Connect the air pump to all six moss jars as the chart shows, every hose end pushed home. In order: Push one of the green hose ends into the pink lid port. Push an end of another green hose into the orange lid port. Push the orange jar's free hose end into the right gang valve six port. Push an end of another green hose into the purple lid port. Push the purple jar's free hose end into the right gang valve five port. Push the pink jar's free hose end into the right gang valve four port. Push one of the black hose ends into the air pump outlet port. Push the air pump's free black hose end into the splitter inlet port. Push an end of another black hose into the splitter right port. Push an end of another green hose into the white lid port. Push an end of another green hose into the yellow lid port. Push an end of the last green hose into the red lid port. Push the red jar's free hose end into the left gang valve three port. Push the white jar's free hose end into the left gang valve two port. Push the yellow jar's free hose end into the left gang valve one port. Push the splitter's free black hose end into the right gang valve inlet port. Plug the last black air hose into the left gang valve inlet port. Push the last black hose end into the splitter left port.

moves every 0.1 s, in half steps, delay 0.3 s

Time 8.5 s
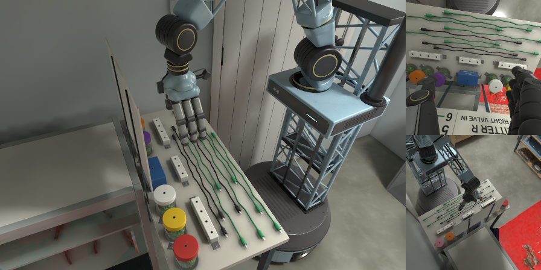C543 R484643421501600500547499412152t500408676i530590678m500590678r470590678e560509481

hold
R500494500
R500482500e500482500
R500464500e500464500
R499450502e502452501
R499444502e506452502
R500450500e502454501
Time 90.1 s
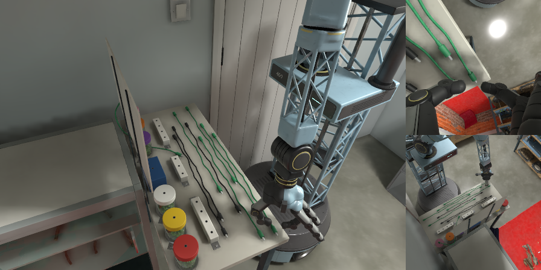C543 R561701362501598480598495480028t500473658i530625657m500525660r470625657e568522409

R501498511494558494500t500500501i500501499m500500501r500500499e447502526
R500498513494562494500e430508533
R500498513491564495500m500501500r500504497e425514536
R503500511491564495500e428520533
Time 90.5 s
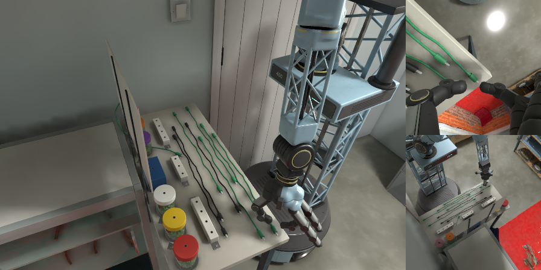C543 R561701363498598478589492455024t500475658i530624657m500522660r470625657e564522411

R503500509491564497500r500504496e436524527
R501498509491566497500t500500499r500501499e447524520
R503500509490564499500
R501500509489564501500
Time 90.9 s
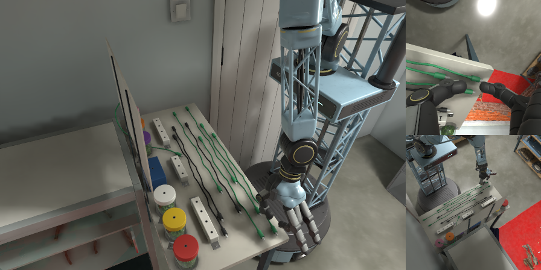C543 R561701365491597476559486421024t500475658i530625657m500522660r470624658e550525418

R503500509489564501500
R503498509491564501500e491520489
R502498507493564502500e499518485
R503500505493564502500
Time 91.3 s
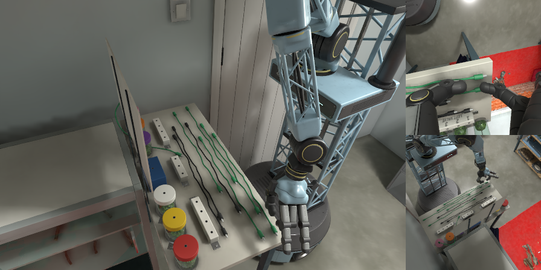C543 R561700367481595476516479404024t500475658i530625657m500523660r470625657e542529420

R503500503496564499500
R502496501497564497500
R499496497498562493500
R499496496499562491500e487510500
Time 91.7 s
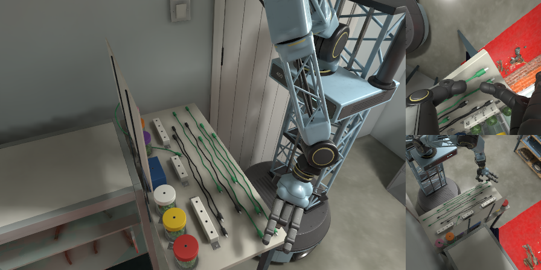C543 R561700369470594482471474408024t500475658i530625657m500523660r470625657e541533418

R500496494497562489500
R499496496496560488500
R499496496494560487500
R499496496492560487500
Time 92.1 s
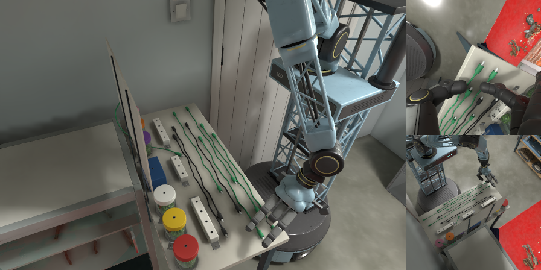C543 R561699369470595495432475431024t500475658i530625657m500523660r470625657e541534416

R499496496491562489500
R499496496491562491500
R499496496488562492500
R499496496487560494500
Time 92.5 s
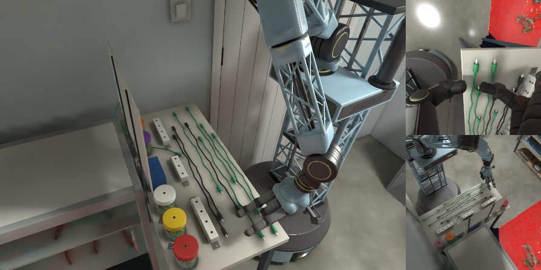C543 R561698368478597503407480469024t500475658i530625657m500523660r470625657e537536419

R499496496487560496500
R501496496486562497500
R501496496486562497500
R501496498485562499500
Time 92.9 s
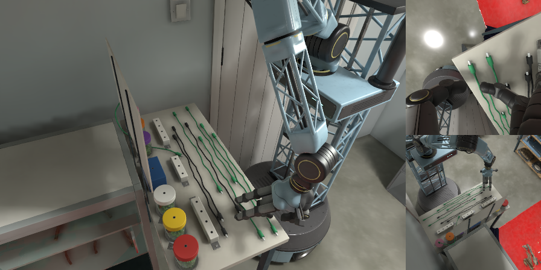C543 R561698367485599503402485514024t500475658i530625657m500523660r470625657e535535421

R501494496485562501500
R501494496487562502500
R503496497489564501500
R499496497493566502500
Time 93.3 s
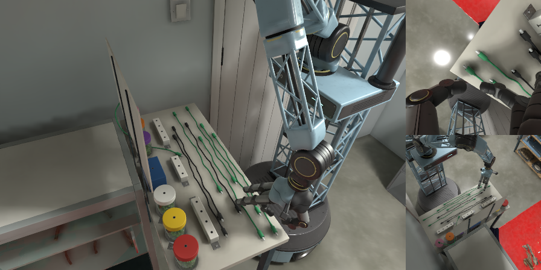C543 R562697366488599500418490557024t500475658i530625657m500523660r470625657e538532421

R499496496496564499500
R499496496497564495500
R497496497498566493500
R497494497499566491500
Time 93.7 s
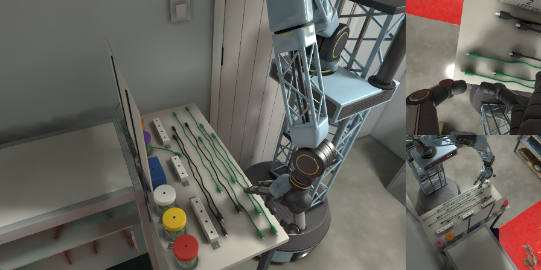C543 R562696365487599498453495588024t500475658i530625657m500523660r470625657e543529420

R499494497499564489500e491500508
R496496499497564489500
R496496499497564491500
R498496499495564490500
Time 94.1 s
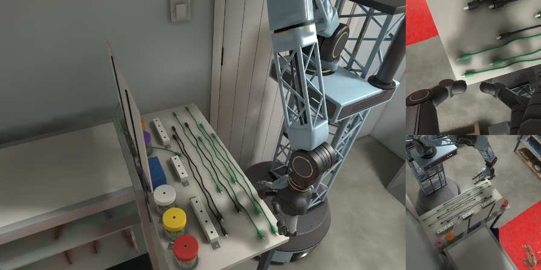C543 R562695364491600503499497600024t500475658i530625657m500523660r470625657e543529420

R498496499492564491500
R496496499492564491500
R498494499492562493500
R498494499490564492500
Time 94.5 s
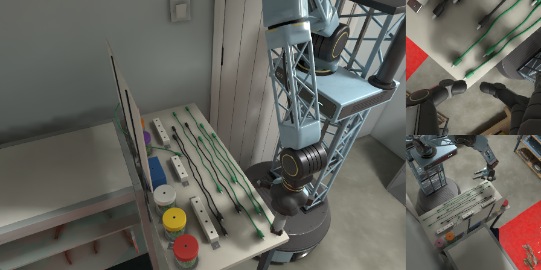C543 R561694364500600502544498590024t500475658i530625657m500523660r470625657e542528422

R498494499489564494500
R498496499489564496500
R501500498488560498500
R501506498490556499500
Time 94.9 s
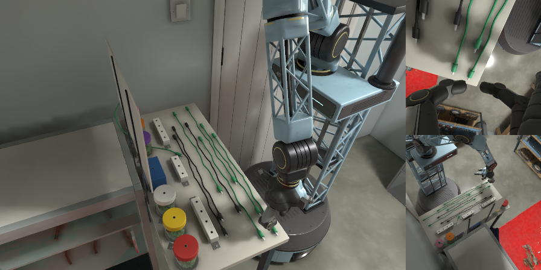C543 R561693363505600495580499560024t500475658i530625657m500523660r470625657e544524424

R500514500492548499500
R500524500494540500500
R500532500494532500500
R500532500495524503500
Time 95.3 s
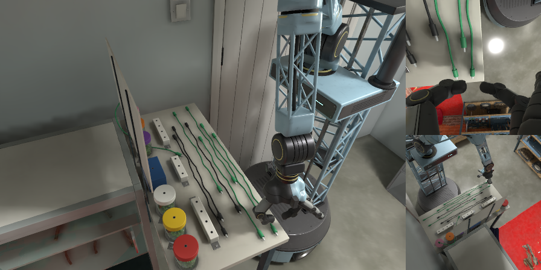C543 R561694363503599486598500520024t500475658i530625657m500523660r470625657e554520420

R500522500
R500508500499504502500
hold
R499498502
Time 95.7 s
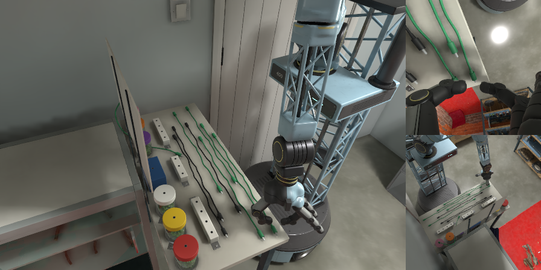C543 R560700363500598481600499495024t500475658i530625657m500523660r470625657e565521412

hold
hold
hold
R500498500
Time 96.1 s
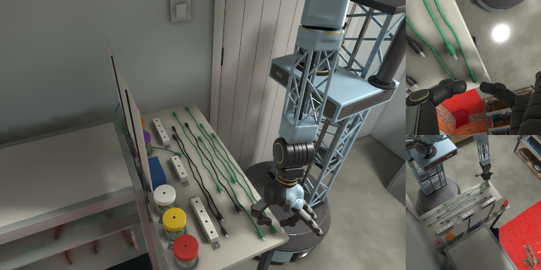C543 R560701363499598481600500493024t500475658i530625657m500523660r470625657e567522410

hold
hold
hold
R502500501503488499500t500498500m500502500
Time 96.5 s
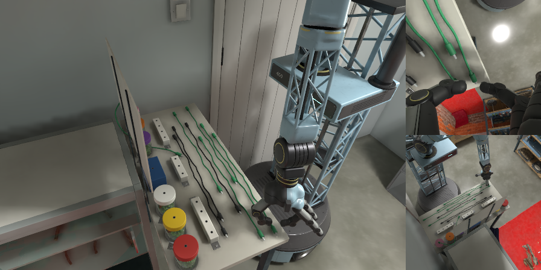C543 R561701363499598481600500493024t500475658i530625657m500523660r470625657e567522410

R503502499504474499500
R501502498506460500500e430514527
R503502499509450499500
R501500498511442499500m500501500e410528537
R499500497512438502500
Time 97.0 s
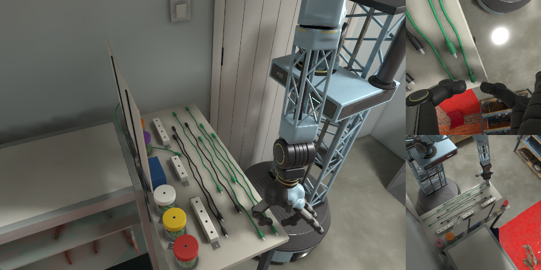C543 R561701363500598482600500501026t500474658i530625657m500524660r470625657e564522411

R506502496511436504500
R506502496511436504500
R503502497511436504500
R503500497509436505500
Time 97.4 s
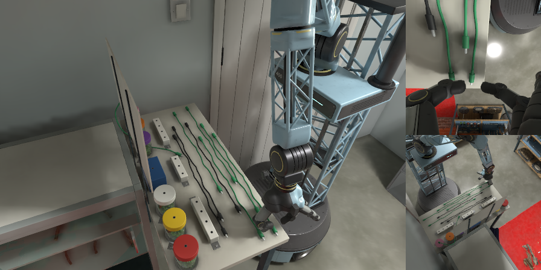C543 R561701362505599491591500541028t500473657i530625657m500525660r470625657e548527418

R508502496508436509500
R508500496507436511500
R507502498507436511500
R505502497505436510500
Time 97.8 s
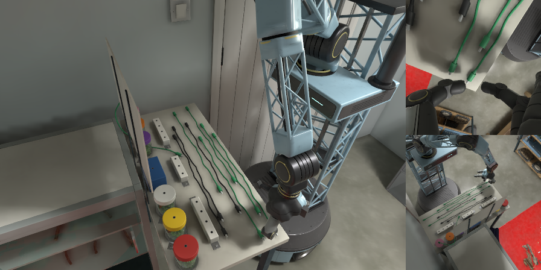C543 R562701362503600500563498578029t500473657i530625657m500525660r470625657e539533419

R504502499503436509500
R506500500503436511500
R506500500501436511500
R504498499501436511500
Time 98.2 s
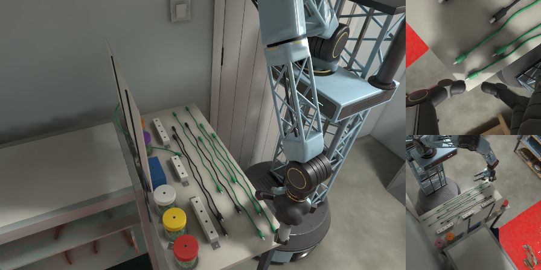C543 R563701361495600504521498598029t500473657i530625657m500525660r470625657e540535416

R503500503502436507500
R503500505503436505500
R500500506506436502500
R500498506508436501500
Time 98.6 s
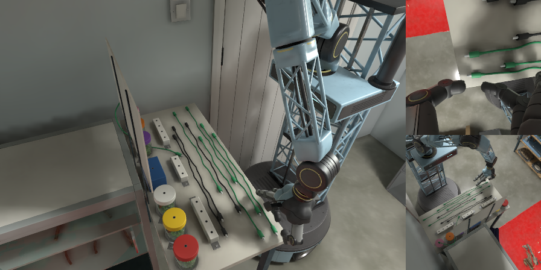C543 R564701361486599500474496597029t500473657i530625657m500525660r470625657e543535414

R499498508511438499500
R499498508513438500500
R497498509515438501500
R499498508514438503500
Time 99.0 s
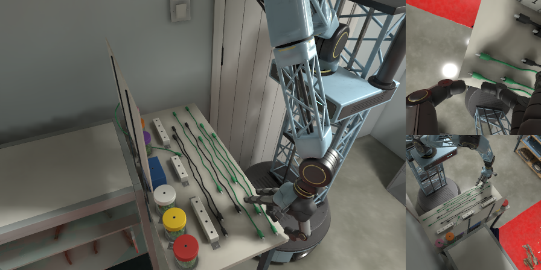C543 R564701362485599497433492574029t500473657i530625657m500525660r470625657e541535416

R499498508513438504500
R499498508513438504500
R499498510513438506500
R499500510510438508500
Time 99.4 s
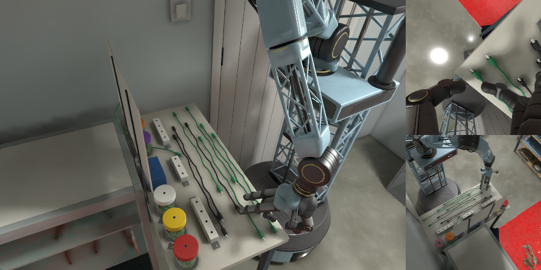C543 R564701364485599499408486536029t500473657i530625657m500525660r470625657e538536417

R501498511509438510500
R501498511509438511500
R499498510506440513500
R499498510506440513500
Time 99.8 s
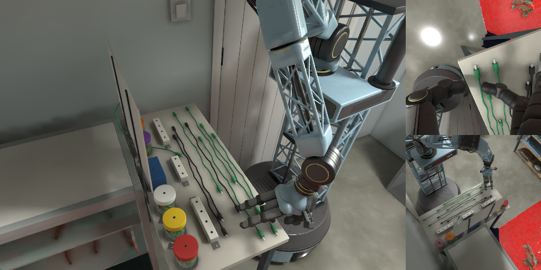C543 R564701365481598499402481490029t500473657i530625657m500525660r470625657e538537417

R499498510504440512500
R499498510503438511500
R499496508501438509500
R498494506502438507500
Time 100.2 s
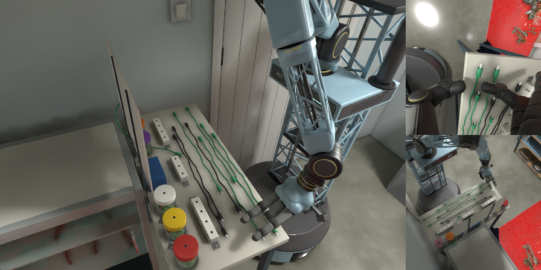C543 R563700367474596494418475448029t500473657i530625657m500525660r470625657e541535416

R499494504503438505500
R496494501505436504500e496482520
R495492496508436501500
R494490494509436499500
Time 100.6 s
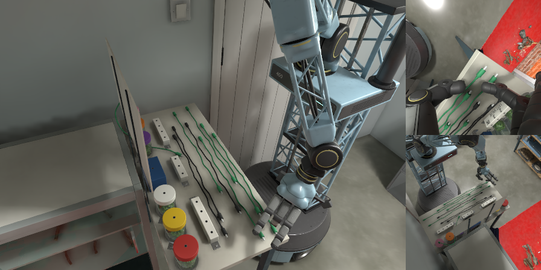C543 R563700369472595483451471418029t500473657i530625657m500525660r470625657e543531417

R496488492509436499500
R496488492508436501500
R497488491510438501500e538472500
R497490491509438503500e549472491
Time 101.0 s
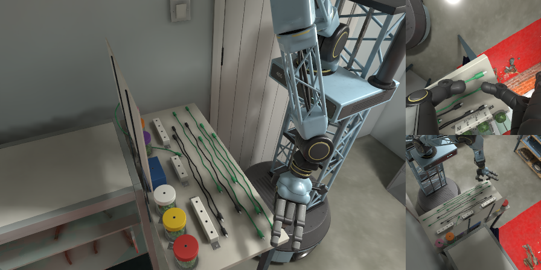C543 R562698368480595476495475403029t500473657i530625657m500525660r470625657e545527420

R497490491509438503500
R494488492507438504500
R497488491506438506500
R494492492508436507500
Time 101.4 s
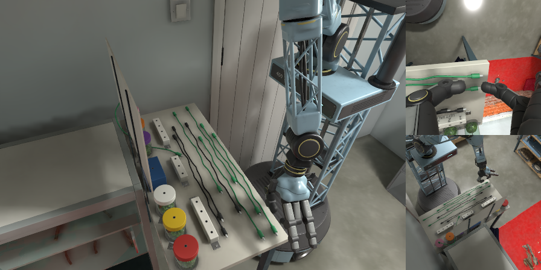C543 R562696366490597476539481410029t500473657i530625657m500525660r470625657e552521420

R497496491508438509500
R499500491506442508500
R495510496504452508500
R496520494503458505500
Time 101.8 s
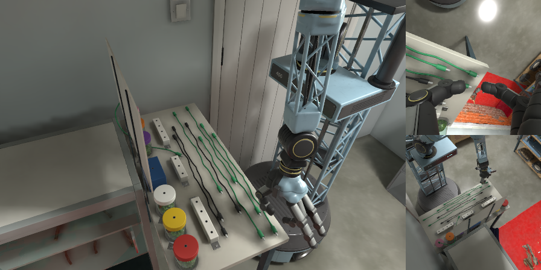C543 R561694365497597478576487436029t500473657i530625657m500525660r470625657e568516415

R500530494501468504500
R499534497501476504500
R500522500499486502500
R500508500
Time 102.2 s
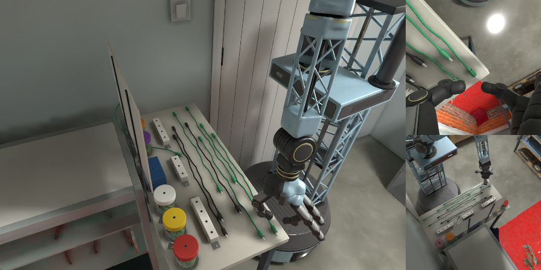C543 R561696363500598480595493469029t500473657i530625657m500525660r470625657e571518412

R500500500500500500500
hold
hold
R498514499503502499500
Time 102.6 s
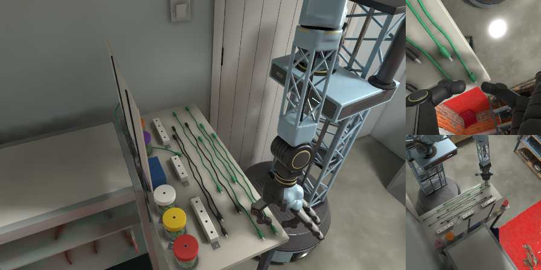C543 R561701363501598480598495480029t500473657i530625657m500525660r470625657e566522410

R498528499504502499500
R501532498504500499500
R501524498504500499500
R500516500
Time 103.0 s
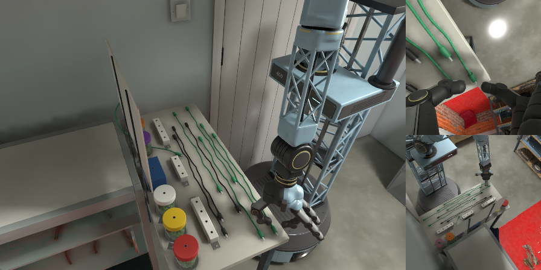C543 R561702363501598481598495480029t500473657i530625657m500525660r470625657e567523409

R500510500
hold
R497500501
hold
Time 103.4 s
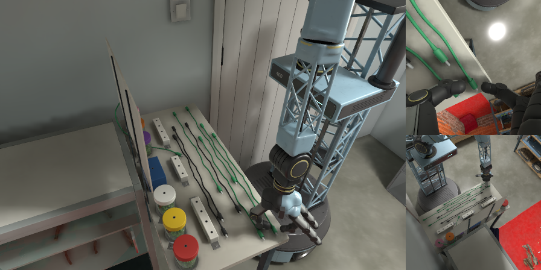C543 R561707362502599484598495479029t500473657i530625657m500525660r470625657e568527404

hold
R500500500
Rt500502500m500499500
Rt500505500m500495500
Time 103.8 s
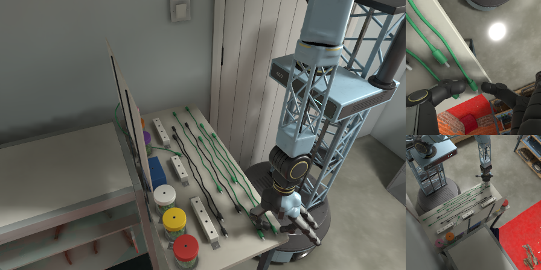C543 R561708362502599484598495479029t500473657i530625657m500525660r470625657e567528404

hold
Rm500495500
Rt500503500m500495500
Rm500495500
